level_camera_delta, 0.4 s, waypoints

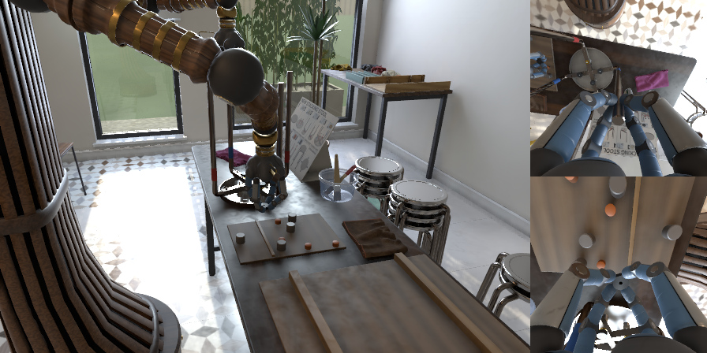R 4 605 1146, 1 100 0, -89 1 46, 24, tips 0 -21 175, 25 -3 177, -3 23 176, -19 0 175. L -138 262 1531, -1 100 0, -94 0 34, 14, tips 0 16 179, 17 0 179, 0 -17 180, -17 0 179. Base. Camera 685, 0 40 92, 100 -1 0

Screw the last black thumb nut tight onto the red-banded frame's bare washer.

R429480543500498501485t500505497i484504492m503485492r511501494 L500500500500500500486t498488493i487499493m498518490r518501490 B500500500
